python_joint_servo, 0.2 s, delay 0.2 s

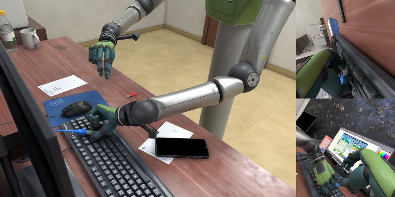R joints 48 20 -66 76 -62 16 116, 609 109 176, 26 65 -72, 38 61 69, 25, tips 15 27 124, 24 67 125, 6 66 125, -10 40 66, -21 39 59. L joints 28 17 -13 58 76 -47 -142, 698 211 24, 84 -3 -54, 9 99 8, 6, tips 17 -31 106, 18 -61 108, 6 -43 74, -10 -40 66, -22 -39 60. Camera 761 808 558, -33 -76 -56, -92 38 4
right.servo_j([0.838, 0.343, -1.145, 1.328, -1.078, 0.284, 2.021])
right.gripper.move(0.025)
right.move_thumb(0.015, 0.027, 0.124)
right.move_index(0.024, 0.067, 0.125)
right.move_middle(0.006, 0.066, 0.125)
right.move_ring(-0.010, 0.040, 0.066)
right.move_little(-0.021, 0.039, 0.059)
left.servo_j([0.492, 0.293, -0.226, 1.017, 1.333, -0.822, -2.472])
left.gripper.move(0.006)
left.move_thumb(0.017, -0.031, 0.106)
left.move_index(0.018, -0.061, 0.108)
left.move_middle(0.006, -0.043, 0.074)
left.move_ring(-0.010, -0.040, 0.066)
left.move_little(-0.022, -0.039, 0.060)

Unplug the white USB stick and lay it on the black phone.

right.move_ring(-0.010, 0.041, 0.066)
right.move_little(-0.022, 0.039, 0.059)
left.servo_j([0.492, 0.293, -0.226, 1.016, 1.334, -0.822, -2.475])
left.gripper.move(0.000)
left.move_thumb(0.018, -0.035, 0.104)
left.move_index(0.019, -0.055, 0.105)
left.move_middle(0.006, -0.043, 0.072)
left.move_ring(-0.010, -0.040, 0.064)
left.move_little(-0.021, -0.039, 0.057)
